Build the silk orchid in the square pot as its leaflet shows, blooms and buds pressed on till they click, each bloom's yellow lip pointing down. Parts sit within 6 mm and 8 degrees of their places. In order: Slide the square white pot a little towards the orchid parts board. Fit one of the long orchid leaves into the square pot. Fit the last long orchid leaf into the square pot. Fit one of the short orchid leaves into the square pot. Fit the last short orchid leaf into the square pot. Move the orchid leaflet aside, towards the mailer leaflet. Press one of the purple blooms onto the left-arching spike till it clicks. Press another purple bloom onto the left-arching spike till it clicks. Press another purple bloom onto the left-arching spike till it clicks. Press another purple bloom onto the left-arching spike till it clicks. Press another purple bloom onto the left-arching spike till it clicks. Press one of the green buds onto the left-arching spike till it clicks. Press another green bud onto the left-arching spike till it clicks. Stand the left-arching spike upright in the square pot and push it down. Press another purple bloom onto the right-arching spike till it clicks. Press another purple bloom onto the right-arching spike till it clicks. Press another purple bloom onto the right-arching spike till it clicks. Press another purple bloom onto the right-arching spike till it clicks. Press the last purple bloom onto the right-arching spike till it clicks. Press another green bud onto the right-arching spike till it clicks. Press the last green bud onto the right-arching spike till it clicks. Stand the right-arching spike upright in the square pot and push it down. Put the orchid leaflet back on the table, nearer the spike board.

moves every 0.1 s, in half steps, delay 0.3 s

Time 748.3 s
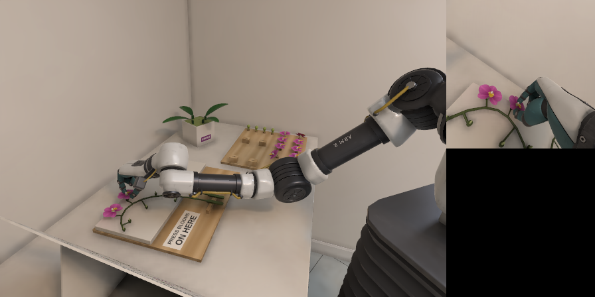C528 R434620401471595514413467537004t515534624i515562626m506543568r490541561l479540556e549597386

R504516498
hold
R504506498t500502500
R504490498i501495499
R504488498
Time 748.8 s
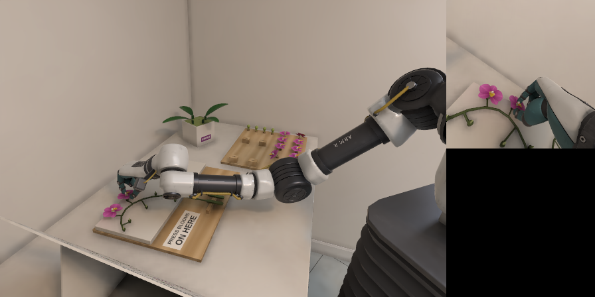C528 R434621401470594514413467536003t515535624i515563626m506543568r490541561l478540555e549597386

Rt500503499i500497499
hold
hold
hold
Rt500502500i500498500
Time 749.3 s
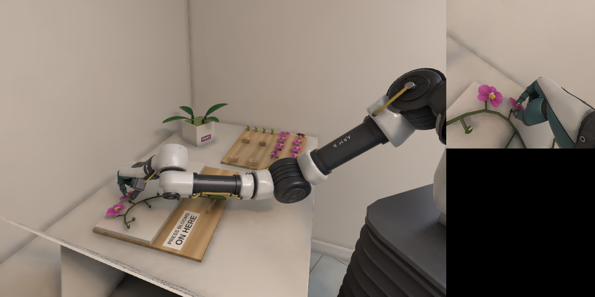C528 R434621401471595514413468537002t515534624i516559625m506543568r490541561l478540555e549597386

Rt500499500i500499500
Rt500498500i500502500
Rt500496500i500504500
Rt500489500i499512500m500500502r500500501l500500501
Rt500489500i499512500r500500502l500500502
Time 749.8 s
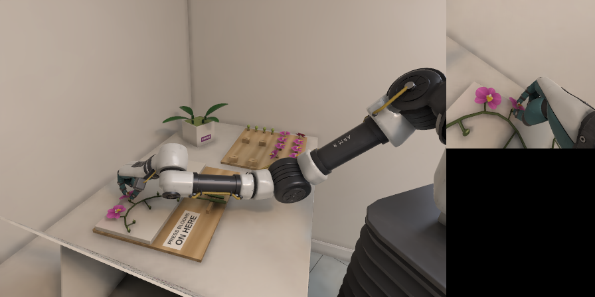C528 R434621401471595514413468537003t515533624i516560625m506543568r490541561l478540555e549597386

Ri499508500m500499503l500500503
Ri500503500m500499503r500500502l500500502
Rm500500502r500500502l500500502
Rm500500502r500500502
Rm500501502r500500502
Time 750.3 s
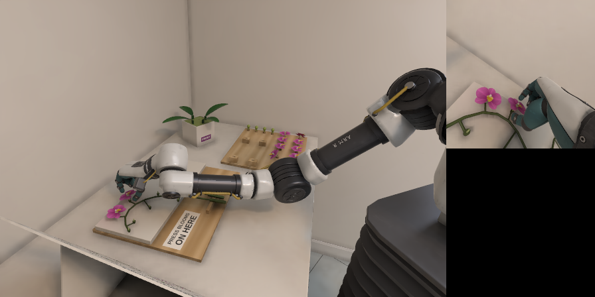C528 R434621401471595514413468537021t515521624i515573625m506542572r490541564l478540558e549597386

hold
Rr500499501l501499501
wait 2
R508478496
R512464494
R514460495
R511470496
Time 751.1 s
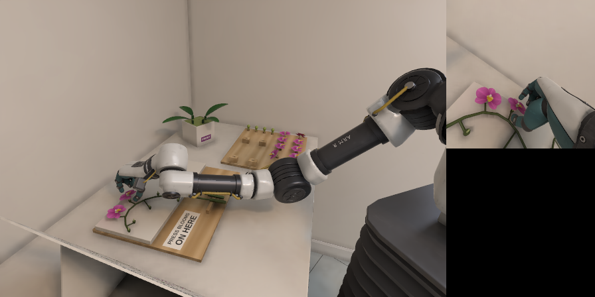C528 R434619400471595514413468537022t515521624i515573625m507543574r490540566l479539560e549597386

R507480498
hold
hold
hold
R508478516496500495500t500505500i500495500
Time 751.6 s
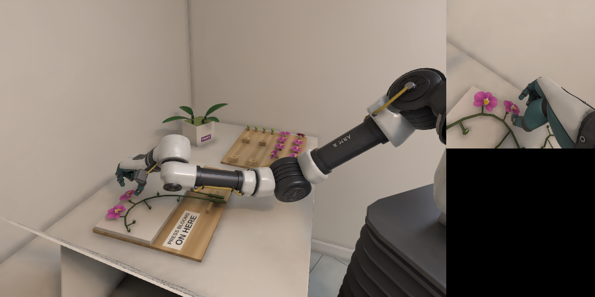C528 R436615400471595514413468537022t515521624i515573625m507543574r490540566l479539560e549597387

R513460537492500487500
R521452565488498479500i500495500
R530464587485498469500
R532474601482500464500t501506499i501493499m500500499r500500499l500500499
R533480604480500463500t500501500i500497500m499500500r500501500l501500500
R529488591482500467500t501506499i501493498m500500499r500500499l500500499
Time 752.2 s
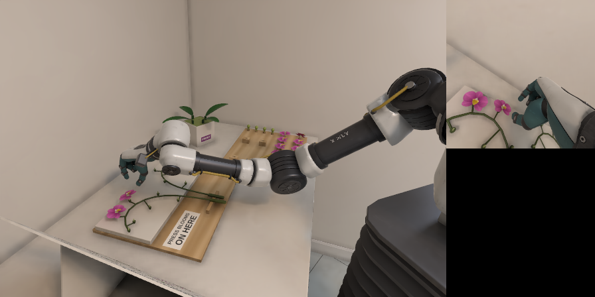C528 R439609409481598508410479538015t515526624i515568626m507543574r490540566l479539560e547590398

R526494576485500474500t500499500i499502500m500500501r500500501l500500501
R520500554490500480500
R516504539492500487500
Rt500498501
R505498506500500497500
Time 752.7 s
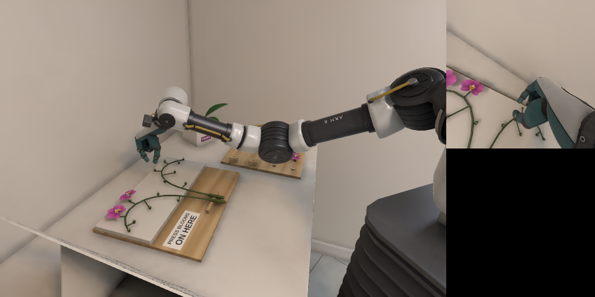C528 R446607430508599493408510538008t515530624i516563625m506543574r490540566l479539559e541576408

hold
R504496498
hold
hold
B500500505
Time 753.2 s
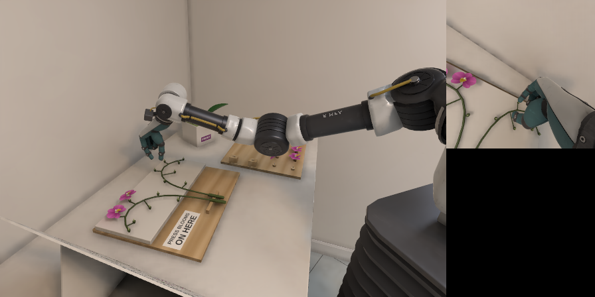C528 R447607434513599491409515538012t515527625i515565625m506543574r490540566l479539560e540574408

B500501519
B501501537
B501501549
B501501551
B501501542
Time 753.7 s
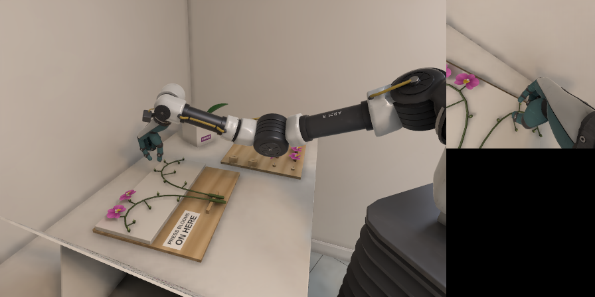C528 R444608428513599491407515534012t515527625i515565625m506543574r490540566l479539560e536574403

B501501524
hold
hold
hold
hold
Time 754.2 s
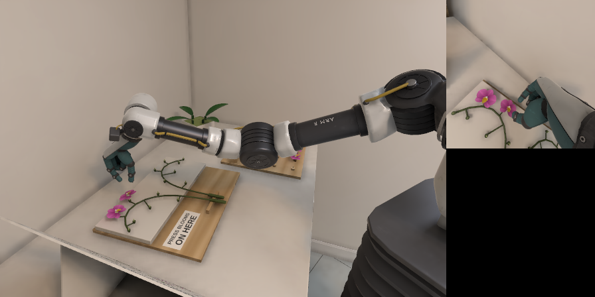C528 R432608400514599494404515521012t515527625i515565625m506543574r490540566l479539560e528574391

hold
R506508497
R507522499
R507534499
R506536497500500503500
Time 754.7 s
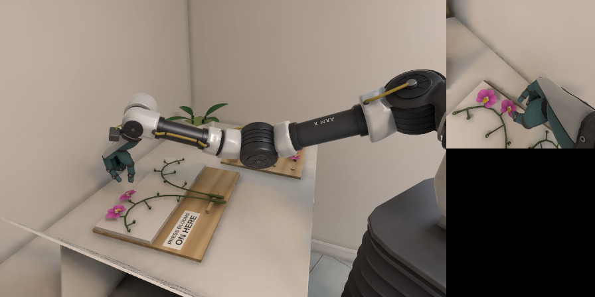C528 R432608401514599494404515521012t515527625i515565625m506543574r490540566l479539560e528574391

R507534496
R507528496
R509520497
R506514497
hold
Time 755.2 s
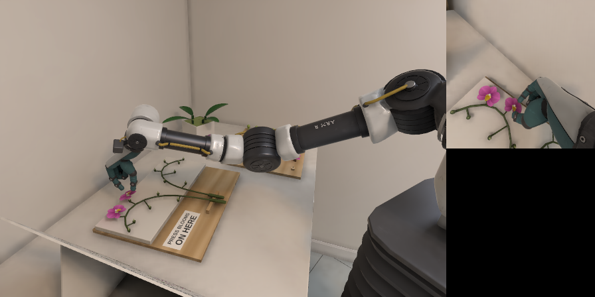C528 R433616401513599494403514522012t515527625i515565625m506543574r490540566l479539560e530578392

hold
hold
hold
Rt500506500i500496501
R506496500
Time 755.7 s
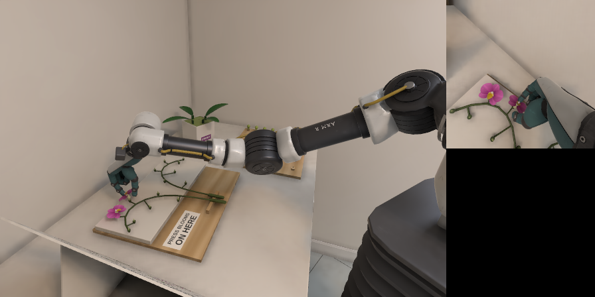C528 R434620400513599494403514522012t515527625i515565625m506543574r490540566l479539560e531579392

Rt500506500i501495500
Rt500506500i501492500
Rt500503500i501497500
Rt500504498i501494498m500500499r500500499l500500499
Rt501505498m500500497r500500497l500500497
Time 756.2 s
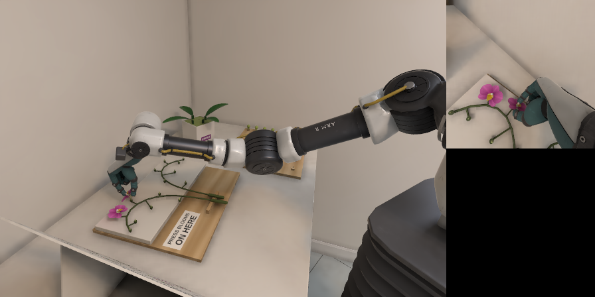C528 R434620400513599494403514522005t515532625i516562626m506543574r490540566l479539560e531579392

Rt501508498i501491498
Rm500500497r500500497l501500497
Rm500500497r500500497l501501498
hold
hold
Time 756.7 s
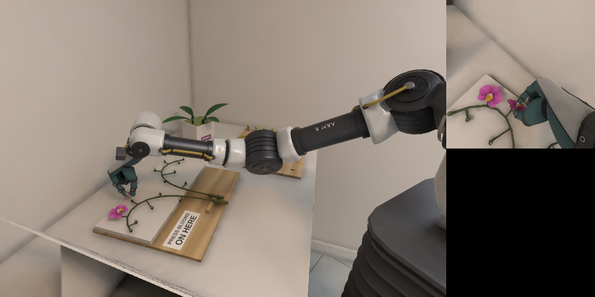C528 R434620400513599494403514522002t515535624i516559626m506543572r490540564l478539557e531579392

Rt500503499i500497499
Rt500500499i500501500m500500501r500500501l500499501
Rt500498500i500502500
Rt500496500i500504500
Rt500489500i499511499m500500501r500500501l500500501
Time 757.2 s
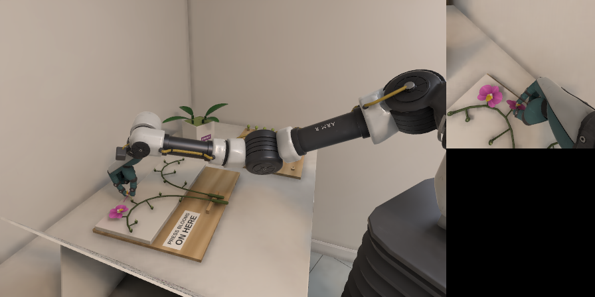C528 R434620400513599494403514522002t515534625i516559626m506543569r490540561l479540556e531579392

Rt500487500i499513499m500500502r500500502l500500502
Rt500491500m500500502
Ri500504500m500500502r500500502l500500502
Rm500500502
Rr500500502
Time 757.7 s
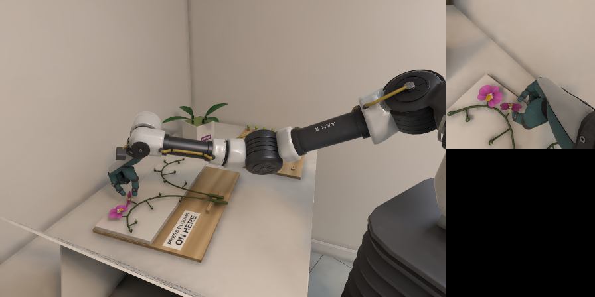C528 R434620400513599494403514522019t515523624i515571626m507543571r491540564l479539558e531579392

hold
Rm500500501
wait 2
R500478500i500499500
R499460501
R499456501
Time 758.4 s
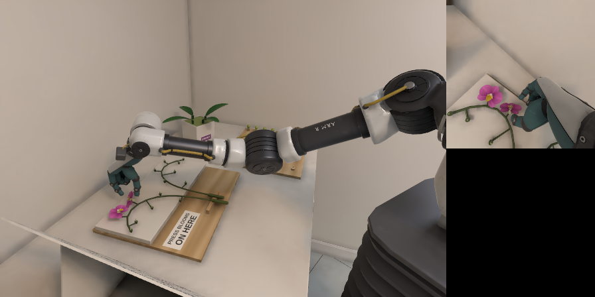C528 R434620400513599494403514522023t515520624i515573626m507543574r491540566l478539559e531579392

R500466500
hold
R503490500
hold
hold
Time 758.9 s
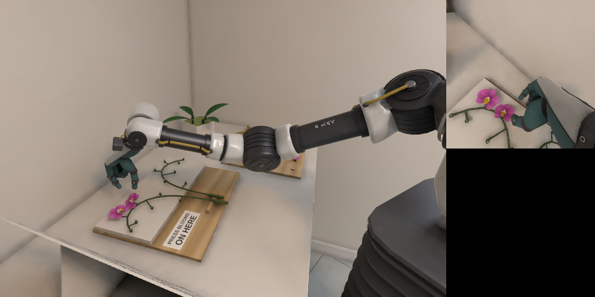C528 R433613401513599494403514522022t515520624i515572626m507543574r491540566l479539559e529576392

hold
R506504497500498503500t500504500i500496500
R507512496t500505500i500494500
R509514492508498500500t500505500
R510508485517496498500t500501500
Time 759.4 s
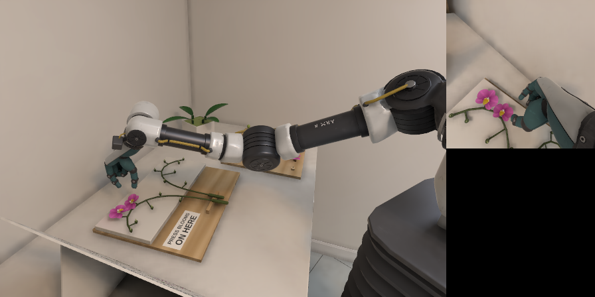C528 R433613401513599494403514521021t515521624i515572626m507543574r491540566l479539559e530577392

R509504475527494494500t500505499i500494498m500500499r500500499
R509500472533494491500t500502500i500499500m499500500r499500500
R506496469537492490500t500504499i500496499r500500499
R508496470538492491500t501507498i501493498m500500497r500500498l500500498
R508496473536492491500t500499500i500502500m500500501r500501500l500500501
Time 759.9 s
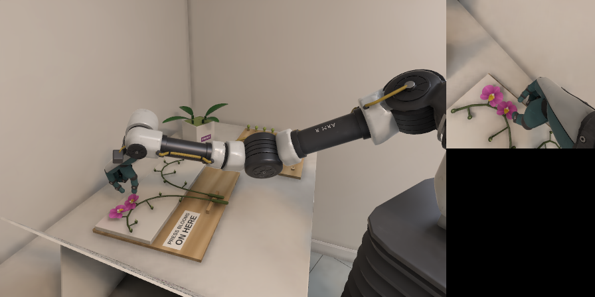C528 R434616397516598510403514520011t515528624i515564625m506543574r490540566l478539559e529580386

R508498476530494494500m500500501r500500501
R506500483523496495500
R505500487517496495500
R504498493
hold
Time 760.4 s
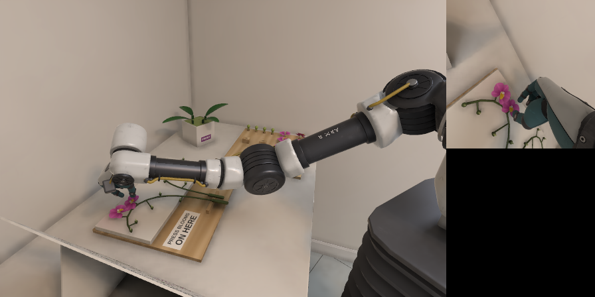C528 R436616392521591537403515518012t515528624i516566625m506543574r490540566l478539560e528581373

R504496499501500501500
hold
hold
R507506504
R510516507500502500500
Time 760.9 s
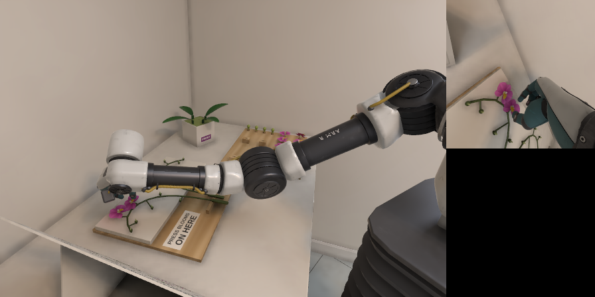C528 R436616392522589541403516518012t515527624i516566625m506543574r490540566l478539560e528581371

R511522512
R510520510501502501500
R508516509
R506508506
R506500503
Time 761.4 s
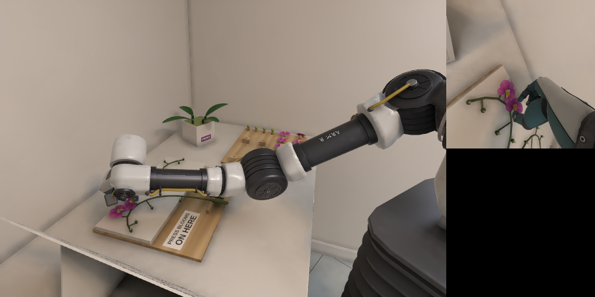C528 R437620394522589541403516519012t515527624i516566625m506543574r490540566l478539560e529583372

hold
hold
R503496500
hold
Rt500504500i500497500
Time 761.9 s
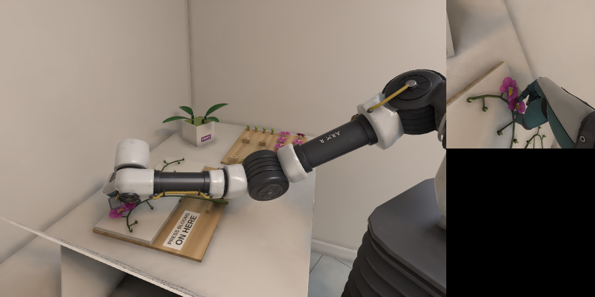C528 R437622394522589541403515519012t515527624i516566625m506543574r490540566l478539560e530584373

hold
Rt500504500i500496500
Rt500503500i500496500
Rt500503500i500496500
Rt500503500i500496500
Rt500499500i500499500
Rt500503499i500496499m500500498r500500498l501500498
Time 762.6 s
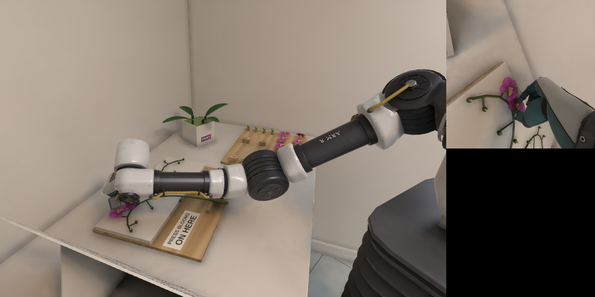C528 R437622394522589541403515519005t515532624i516562626m506543574r490540566l478539560e530584373

Rm500500497r500500497l501500497
Rt500505499i500495499m500500497r500500497
Ri501496499m500500497r500500497l500500498
Rm500500497r500501498l500501498
hold
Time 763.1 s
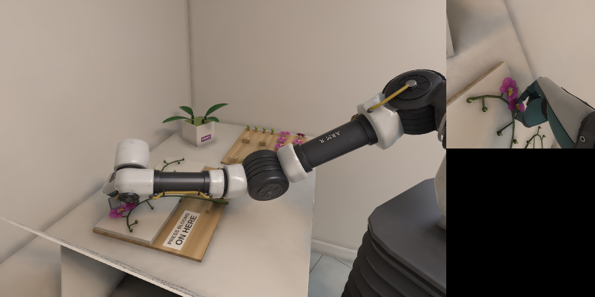C528 R437622394522589541403515519004t515532624i515560626m506543571r490540563l479539557e530584373

Rr500501499
R504490502
R506480506499500501500
R504462510496500507500
R505450511493500513500
R505454511487500521500
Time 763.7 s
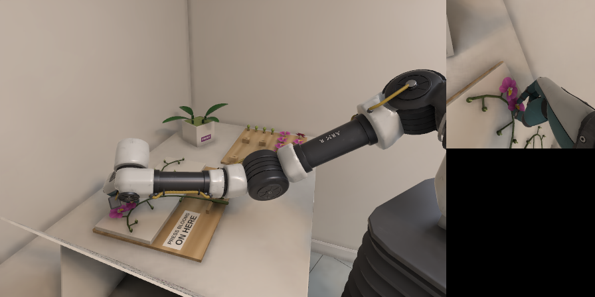C528 R438621395522589541403515519004t515533624i516560626m506544569r490541561l479540556e530584374

R505468511481500526500
R505478511479500531500
R505484511478500532500
R505492509478500532500
R505496509479500531500
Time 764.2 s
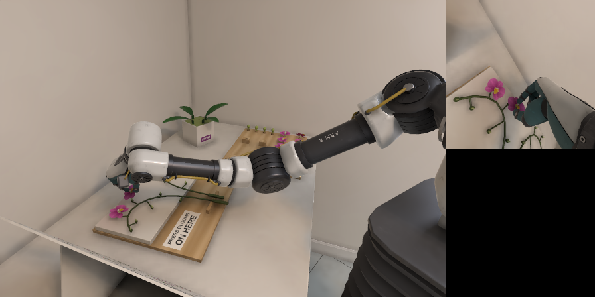C528 R437613398502596529402497518004t515533624i516560626m506544569r490541561l479540556e536588387

R507500507481500526500
R506504506483500522500
R504510504487500518500t502504499l500500499
R503514503490500512500
R504510502496500507500
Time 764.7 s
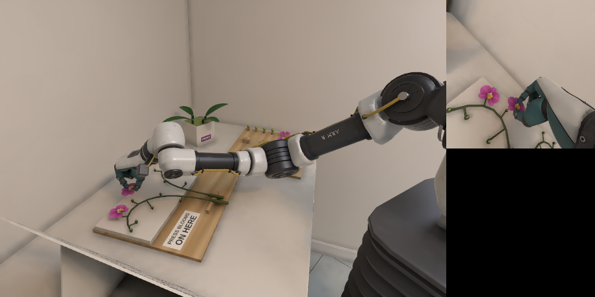C528 R437613399482597514404479520004t515533624i516560626m506544569r490541561l479540556e547590405

hold
hold
hold
R504500502500500506500
R506502503498502510500
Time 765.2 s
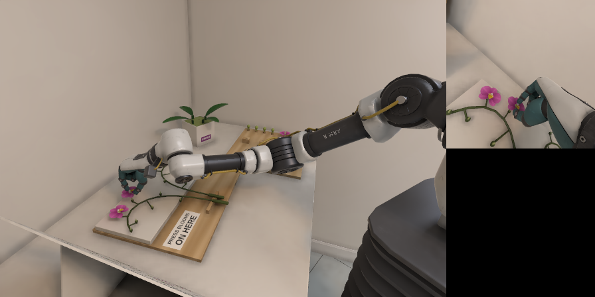C528 R437616399476597510406474521004t516533624i516560626m506544569r490541561l479540555e550590408

R506504503498502510500
R504502502498500507500
R503506500
R503506500
R503508500
R503508500
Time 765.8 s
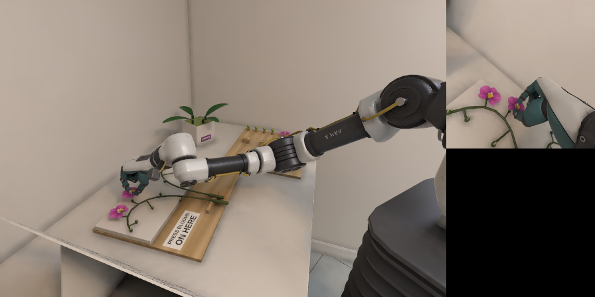C528 R438617400471595509407469522004t516533624i516560626m506544569r490541561l479540555e552591410

R503512500
R501514499
R501512499
Rt499503500i500495499
hold
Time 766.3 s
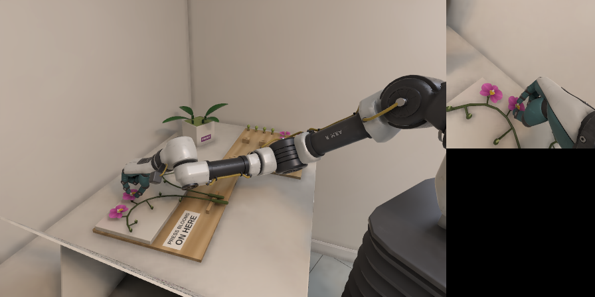C528 R438619400470595509408469522004t516533624i516561626m506544569r490541561l479540555e553592410

hold
hold
hold
R503512500
R503518500
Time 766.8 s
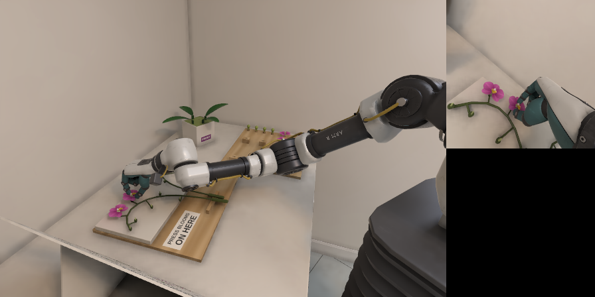C528 R438620400470595509408468522004t515533624i515561626m506543569r490541561l479540555e553592409

hold
hold
R503504500
R503496500
hold
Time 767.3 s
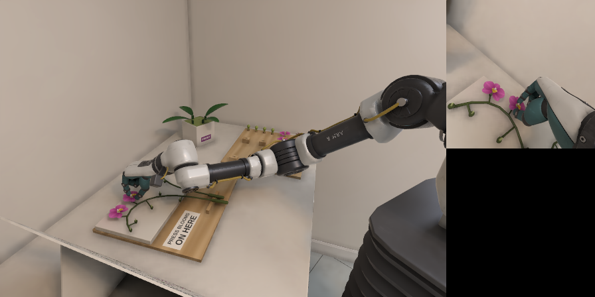C528 R438621400469595509408468522003t515534624i515561626m506543569r490541561l479540555e553592409

R503496500
hold
hold
hold
Rt500501499i500497499
Rt500501500i500500501
